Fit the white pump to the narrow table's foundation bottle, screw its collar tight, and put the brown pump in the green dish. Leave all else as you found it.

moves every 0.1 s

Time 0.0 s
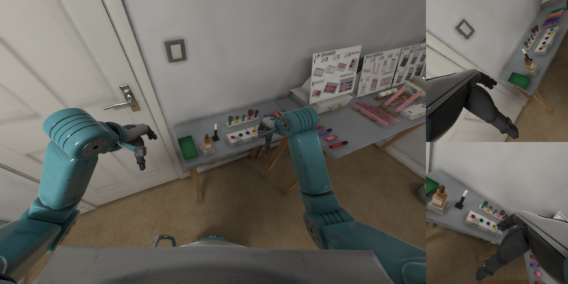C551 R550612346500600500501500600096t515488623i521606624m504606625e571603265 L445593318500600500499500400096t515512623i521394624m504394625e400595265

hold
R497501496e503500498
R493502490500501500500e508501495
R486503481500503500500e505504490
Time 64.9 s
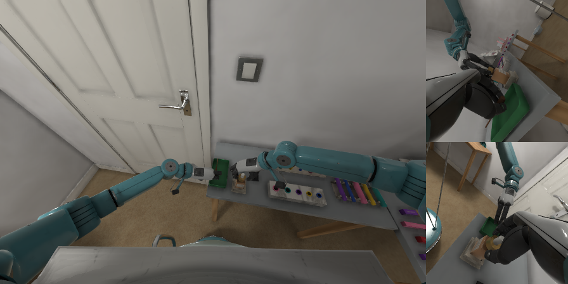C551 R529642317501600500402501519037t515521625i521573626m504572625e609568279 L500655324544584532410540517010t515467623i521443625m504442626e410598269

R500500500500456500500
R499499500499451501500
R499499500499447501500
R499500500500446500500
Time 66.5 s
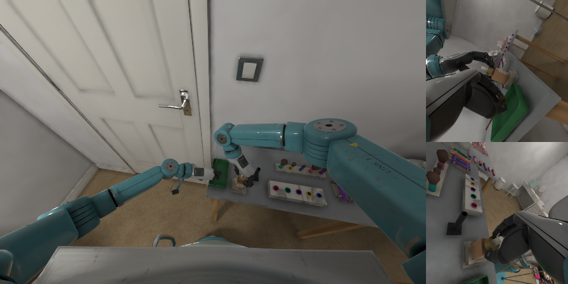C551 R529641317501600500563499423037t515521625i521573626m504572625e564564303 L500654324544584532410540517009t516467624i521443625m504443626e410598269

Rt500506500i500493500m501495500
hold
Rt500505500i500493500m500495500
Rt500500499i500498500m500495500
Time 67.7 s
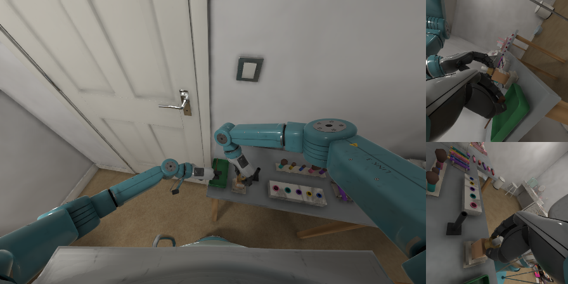C551 R529641317501600500562499422024t515526624i521565626m504564625e564564303 L500654324544584532410540517010t515467624i521443625m504443625e410598269

R501500500500533500500e512503497
R501500500500545500500
R500500500500552500500i499492498
R500501500500554500500t503510498i499491498e536505489
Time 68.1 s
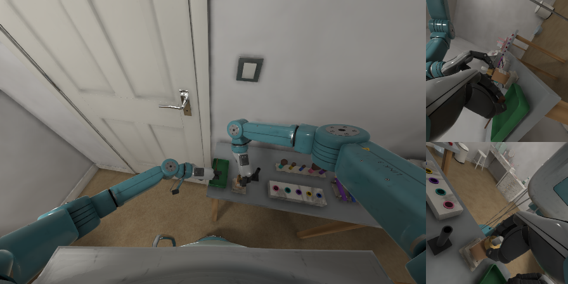C551 R529642317500600500505500400024t514525624i522565626m504563625e572566300 L500654324544584532410540517010t515467624i521443625m504443625e410598269

R500500500500554500500t503512497
R501500500500554501500t503513497i499490497m500497499
R501501500500554501500t503514497i499489497e547503478
R501501500500554500500
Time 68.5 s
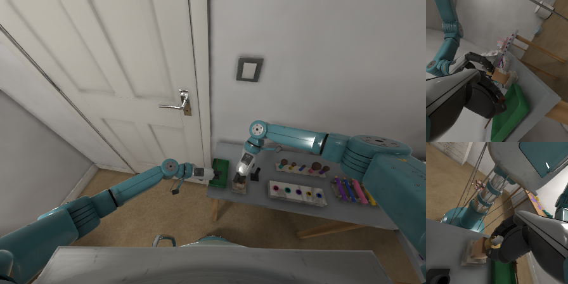C551 R529642318500600500432500426024t514526624i522565626m504563625e590568293 L500654324544584532410541517010t515467624i521443625m504443625e410598269

R501501500501554500500
R501501499501554500500
R501501499501551501500e532492477
R501501499500545501500e524494480
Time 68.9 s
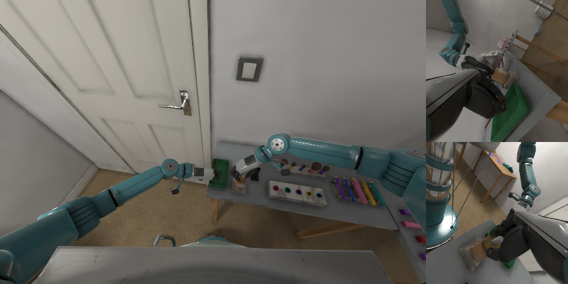C551 R529642318501600500400501495023t514526624i522565626m504563625e605566283 L499654324544584532410540517010t515467624i521443625m504443625e410598269

R500501498500541501500e517509476
R499501497500541500500e511528467
R499501498501542500500e504540461
R500501499501545500500e495542462
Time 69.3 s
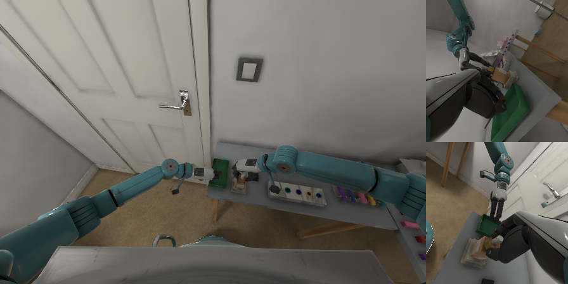C551 R529642317500600499415500552023t514526624i522565626m504563625e610575271 L499655324544584532410540517010t515467624i521443625m504443625e410598269

R500501500501550499500
R500501500501553499500
R499501500502555499500
R499500499501551499500
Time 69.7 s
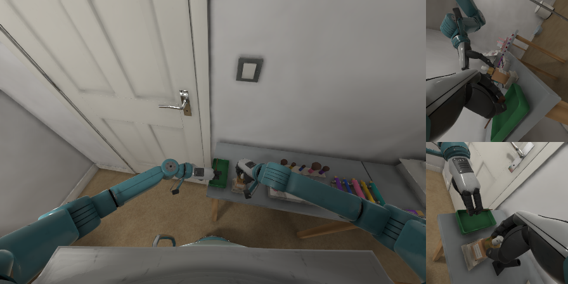C551 R529642318499600500473500596023t514526624i522565626m504563625e601592260 L499655324544584532410540517010t515467624i521443625m504443625e410598269

R499500499501541499500e464528494
R500500499501528499500
R499500499500513499500
R499500499500504499500
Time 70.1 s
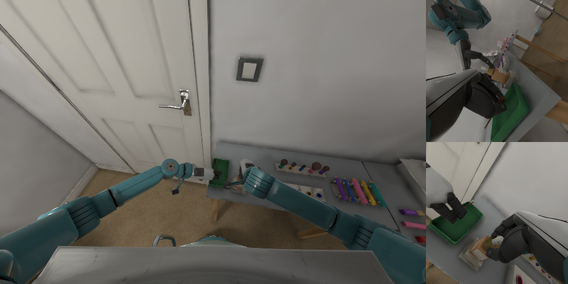C551 R529642318499600500516500599023t514526624i522565626m504563625e590600258 L500654324544584532410540517010t515467624i521443625m504443625e410598269

hold
hold
R500500499500499500500t502507498i499494498m500499499
R500500499500498500500t500501500i500499500m500499500
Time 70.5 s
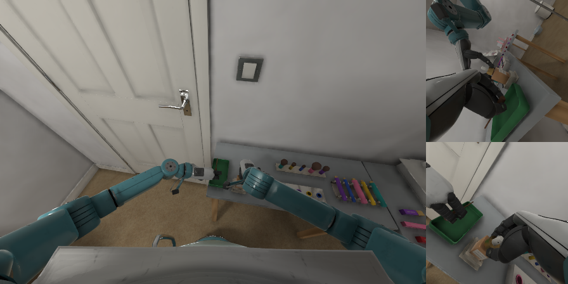C551 R529642317500600501516499599024t515525624i521565626m504563625e590600258 L499654324544584532410540517010t515467624i521443625m504443625e410598269

R500501499500498500500t500499500i500501500m500501500
R499500500500496500500t500499500i500501500m500502500
R500500500499486500500t500498500i500502500m500503500
R500500500500475500500t500497500i500502500m500503500
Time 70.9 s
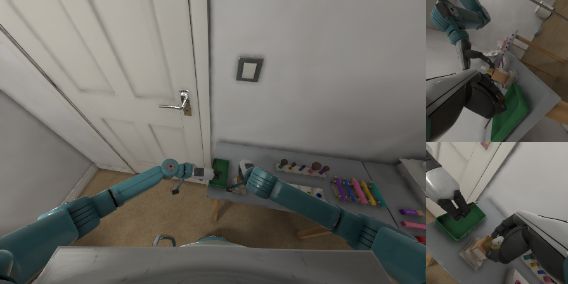C551 R529642317500600500501500600029t514523624i522568626m504566625e593599258 L500654324544584532410540517010t515467624i521443625m504443625e410598269

R501500500500462500500t500495500i500507499m500506500
R500500500500452500500t501498500i500505499e537465513
R500500500499447500500m500504500
R501500501499447501500
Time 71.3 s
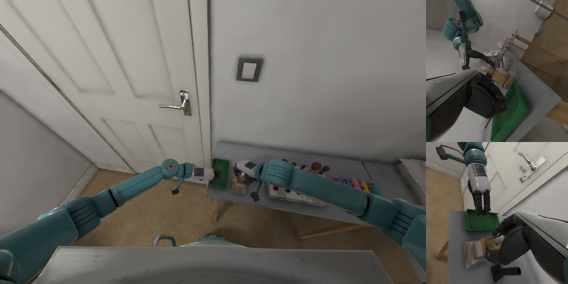C551 R529642317501600500437501578037t515520624i522573625m504572625e606586263 L500654324544584532410540517010t515467624i521443625m504443625e410598269

R501499501499451501500t500501500i500499500
R501499502500456501500e506466529
R501499502500458501500
R501499502500458501500
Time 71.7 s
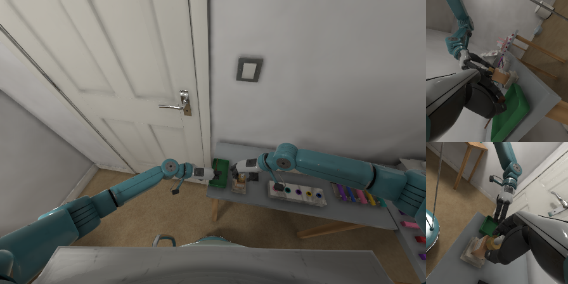C551 R529643317500600501403500524036t515521624i522572625m504572625e609573274 L500655324544584532410540517010t515467624i521443625m504443625e410598269

R500499501499457500500
R499499501499453500500
R499499500499448500500
R499499500499446500500
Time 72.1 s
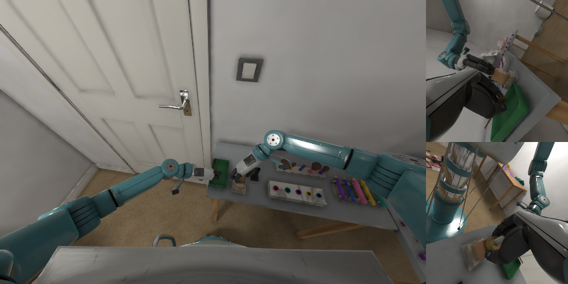C551 R529642317500600500410500456036t515521624i522572625m504572625e600572284 L500655324544584532410540517010t515467624i521443625m504443625e410598269

R499499500500446500500
R499500500500446500500
R500500500500445499500e454494525
R500500500500445499500e454490524
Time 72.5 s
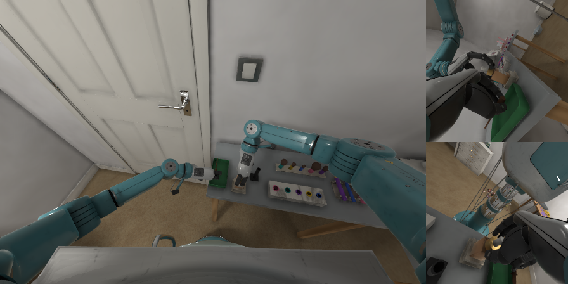C551 R529642317499600500468499405036t515521624i522572625m504572625e583571295 L500655324544584532410540517010t515467624i521443625m504443625e410598269

R500500501500446499500
R500500501500446498500e463489513
R500499501501447498500
R500499501501455499500
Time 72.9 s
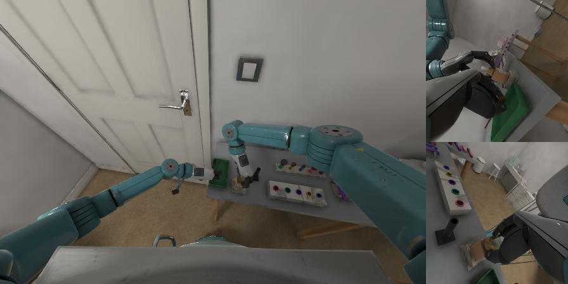C551 R529642317499600500542500409036t515521624i522572625m504572625e568567301 L500654324544584532410540517010t515467624i521443625m504443625e410598269

R500500500500465499500
R501500500500480499500
hold
R500500500500499500500
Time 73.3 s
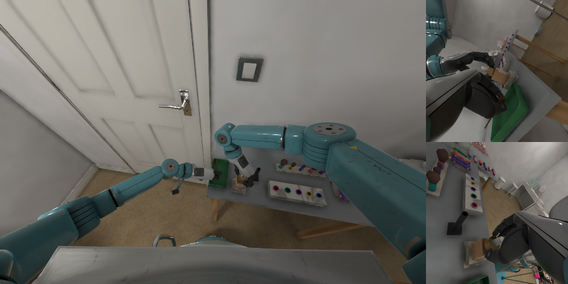C551 R529642318500600499563499423036t515521624i522572625m504572625e564566302 L500654324544584532410540517010t515467624i521443625m504443625e410598269

hold
Rt500502500i499498500m500499500
Rt500505500i499495500m500496500
Rt500505500i500495500
Rt500505500i500495500m500496500
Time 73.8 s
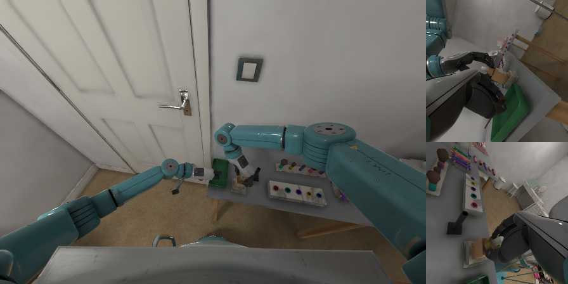C551 R529642317500600499563499423029t515525624i521568625m504569625e564566302 L500654324544584532410540517010t515467624i521443625m504443625e410598269

Rt500499500i500495500m500496501
Ri500500499m500496501
Ri500501500m500495500
Rm500494500
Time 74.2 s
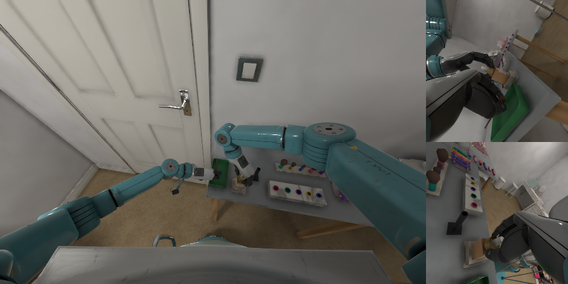C551 R529642317500600499563499423027t515523625i521568625m504564626e564566302 L500654324544584532410540517010t515467624i521443625m504443625e410598269

Rm500494500
Rt500504499i500498499m501499499
Rt500508499i500496499
Rm500500499
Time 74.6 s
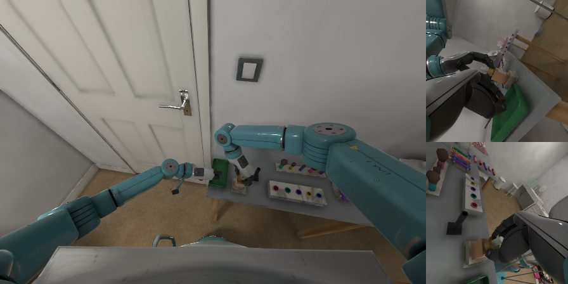C551 R529642317500600499563499423025t515524624i521567625m504563626e564566302 L500654324544584532410540517010t515467624i521443625m504443625e410598269

R500500500500501500500t500507499i500496500m500497499
R500500500500511500500t501508499i500495499m500495499
R500500500500523500500t501509498i500494498m500495498
R500501500501537500500e514504497
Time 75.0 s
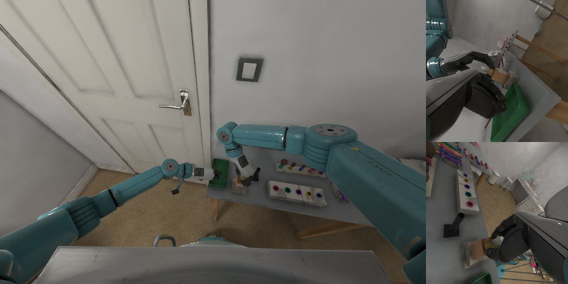C551 R529642317500600499550499413024t515526625i522566625m504563626e565567301 L500654324544584532410540517010t515467624i521443625m504443625e410598269

R500501500501548500500
R501500500500553500500t501510498
R501501500499554500500t502511497i499494498e536506488
R501501500500554500500t502512497i499493498m501495498
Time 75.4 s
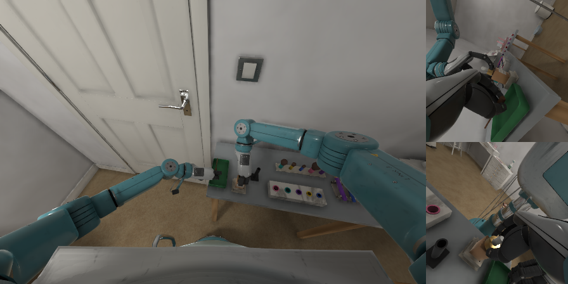C551 R529642317500600500479500402024t514526624i522566625m504563625e577569298 L500654324544584532410540517010t515467624i521443625m504443625e410598269

R500500500500554501500t502513497
R501500500500554501500
R501501500500554500500e544501473
R501501500501554500500
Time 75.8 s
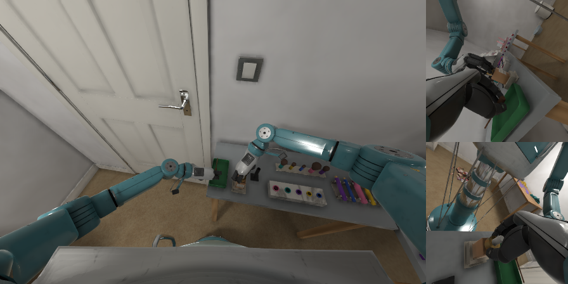C551 R529642318501600499416500446023t515526624i521566625m504563625e595571288 L499654324544584532410540517010t515467624i521443625m504443625e410598269

R501501499501554501500
R501501499501551501500
R500501498500547501500e522503475
R499501498500545501500e514520468
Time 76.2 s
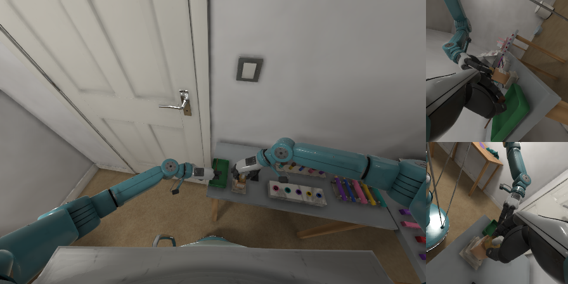C551 R529642318500600500401500517023t515526624i521566625m504563625e608571277 L500654324544584532410540517010t515467624i521443625m504443625e410598269

R498501498500545500500e504537459
R500501499501548500500e494543458
R500501499501551500500
R500501500501554499500t503513497
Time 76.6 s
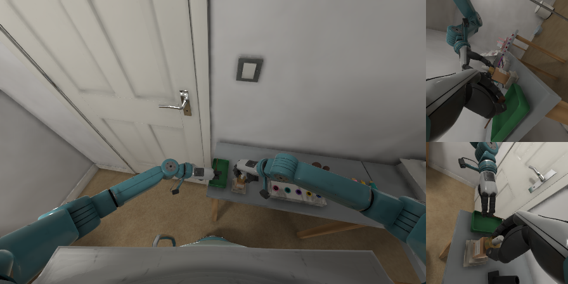C551 R529642318499600499435500576023t514526624i521566625m504563625e607586262 L500655324544584532410540517010t515467624i521443625m504443625e410598269

R500501500501555499500
R499500500501552499500
R499500499501543499500
R499500499501531499500
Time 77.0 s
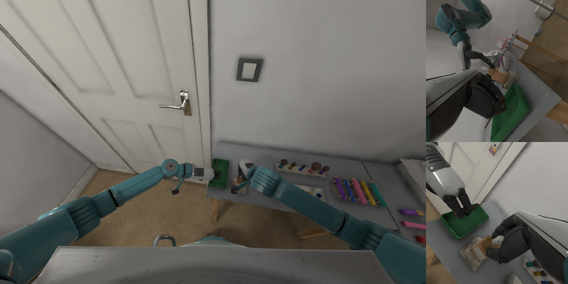C551 R529643318499600500502500600024t515526624i521566625m505563625e592601254 L500655324544584532410540517010t515467624i521443625m504443625e410598269

R499500499501516499500
hold
R499500499500501499500t503510498i500494499m500496499
Rt503509498i500495499
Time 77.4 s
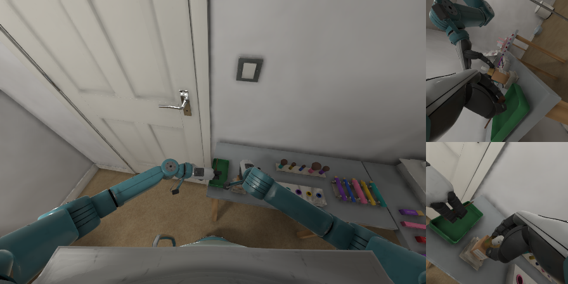C551 R529643318500600500516500599024t515526624i521566625m504563625e587603253 L499655324544584532410540517010t515467624i521443625m504443625e410598269

Rt502509498
Rt501506499i499497499m500497499
R500500500500499500500t500501500i500499500m500499500
R500501500500498500500t500499500i500501500m500501500
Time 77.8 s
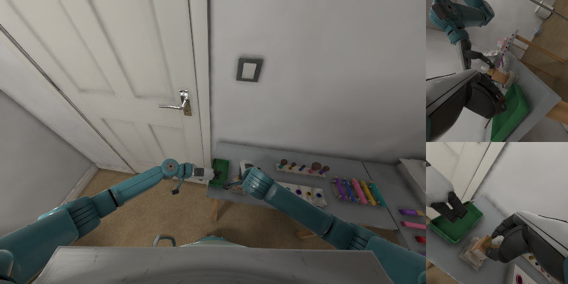C551 R529642318500600501515499599025t516525625i521567625m504563626e587603253 L500655324544584532410540517010t515467624i521443625m504443625e410598269

R500501500500498500500t500499500i500501500m500502500
R500501500500494500500t500498500i500502500m500503500
R500500500500484500500t500498500i500503500m500503500
R500500500500472500500t500496500i500505500m500507500
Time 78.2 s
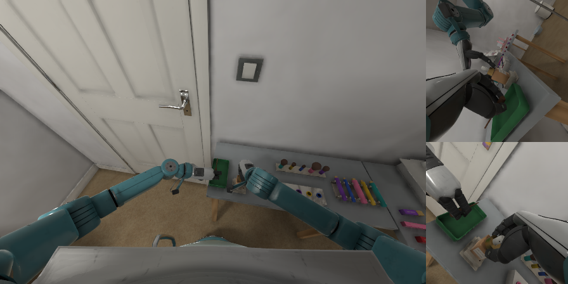C551 R529643317500600501499499600031t516523625i521570625m504567626e590602253 L500655324544584532410540517010t515467624i521443625m504443625e410598269

R500500500500460500500t500498500i500503500m500507500e538473512
R500500500499451500500
R500500500499447500500m500502500
R500499500499447501500
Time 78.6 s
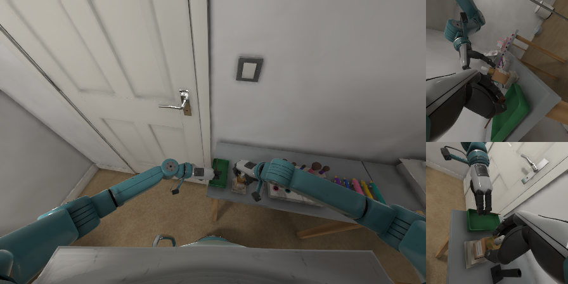C551 R529643317501600500442501581037t516521625i521572625m504573626e605589260 L499654324544584532410540517010t515467624i521443625m504443625e410598269

R501499501499450501500 L500500500
R501499502499454501500e506467532
R501499502500455501500
R501499502500455501500
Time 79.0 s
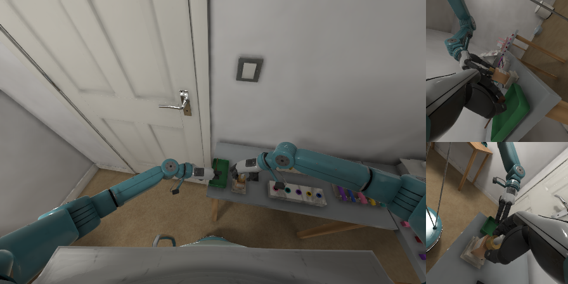C551 R529643317501600501402501517037t516521625i521572625m504573626e608576272 L500655324544584532410540517010t515467624i521443625m504443625e410598269

R499499500499453501500
R499499500499450500500
R499499500499447500500
R499500500499446500500
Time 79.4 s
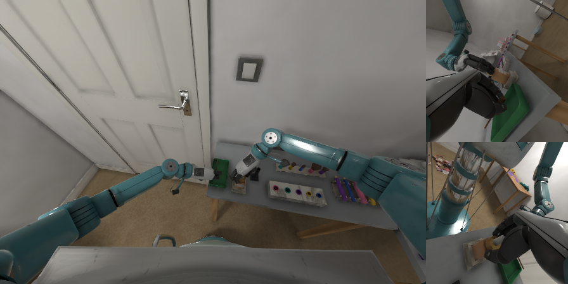C551 R529643317500600500415500447037t516521625i521572625m504573626e598575284 L500655324544584532410540517010t515467624i521443625m504443625e410598269

R499500500499446500500
R500499500500446499500
R500499500500445499500e456488526
R500500500500445499500
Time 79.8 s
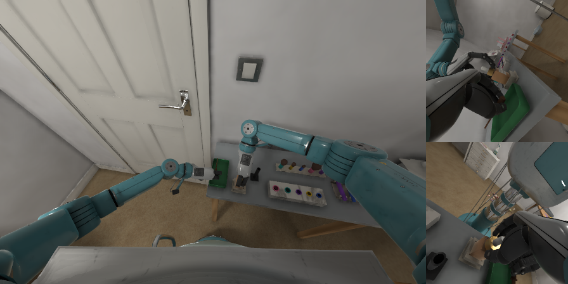C551 R529643317499600500477499403037t516521625i521572625m504573626e580573295 L500654324544584532410540517010t515467624i521443625m504443625e410598269

R500500501500446499500
R500500500501446499500e467491512
R500499500501450499500
R500499501501459499500
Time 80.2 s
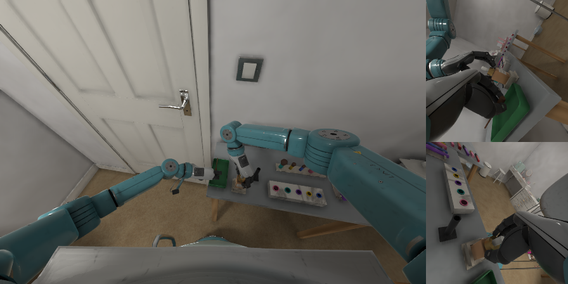C551 R529643317499600499549500413037t516521625i521572625m504573626e567569300 L500654324544584532410540517010t515467624i521443625m504443625e410598269

R500500500500473499500
R500500500500487499500
hold
hold
Rt500503500i500499500m500497500
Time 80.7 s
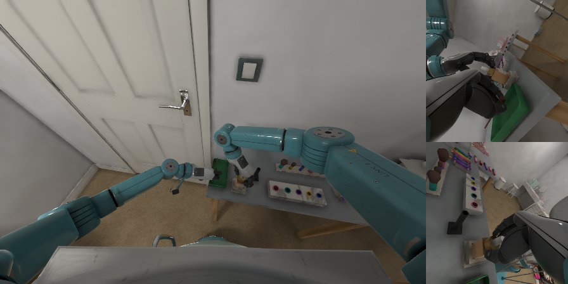C551 R529642317500600500564500423036t516521625i521572625m504573626e564568301 L500654324544584532410540517010t515467624i521443625m504443625e410598269

Rt500506500i500496500m500494500
hold
Rt499505500i500496501m500494500
Rt499499500i500496501m500494500
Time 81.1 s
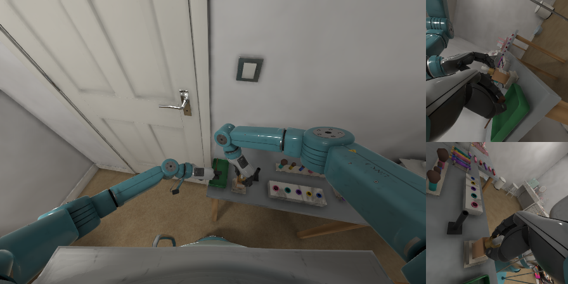C551 R529642317500600500563500423027t515526625i521568626m504566626e564568301 L500654324544584532410540517010t515467624i521443625m504443625e410598269

Ri500497500m500494500
Rt500506499i500497499m500499499
Rt501513497i499496498m500499498
R500501500500501500500t502517496i499493498m500498498
